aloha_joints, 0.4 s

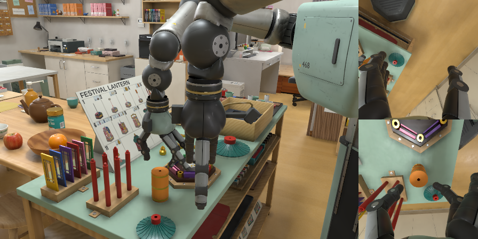R joints 103 11 -115 85 -69 15 23, 555 -42 930, -1 0 -100, -78 63 1, 63, tips 0 -42 145, 23 102 129, 0 39 146, -23 103 129. L joints 127 40 -126 110 -71 22 52, 506 240 1037, -1 1 -100, 23 97 0, 126, tips 0 76 145, 23 -74 147, 0 -74 147, -23 -74 147. Torso joints 750. Base. Camera 628 698 1310, -16 -93 -33, -99 17 1
[2.216, 0.694, -2.205, 1.926, -1.232, 0.384, 0.908, 1.00, 0.000, 0.076, 0.145, 0.023, -0.074, 0.147, 0.000, -0.074, 0.147, -0.023, -0.074, 0.147, 1.804, 0.187, -2.011, 1.490, -1.199, 0.267, 0.407, 0.50, 0.000, -0.042, 0.145, 0.023, 0.102, 0.129, 0.000, 0.039, 0.146, -0.023, 0.103, 0.129, 0.750, 0.000, 0.000, 0.000]

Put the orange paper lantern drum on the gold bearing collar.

[2.215, 0.694, -2.205, 1.925, -1.231, 0.384, 0.907, 1.00, 0.000, 0.076, 0.145, 0.023, -0.074, 0.147, 0.000, -0.074, 0.147, -0.023, -0.074, 0.147, 1.799, 0.190, -2.013, 1.491, -1.192, 0.257, 0.406, 0.51, 0.000, -0.042, 0.145, 0.023, 0.102, 0.129, 0.000, 0.040, 0.146, -0.023, 0.103, 0.128, 0.750, 0.000, 0.000, 0.001]
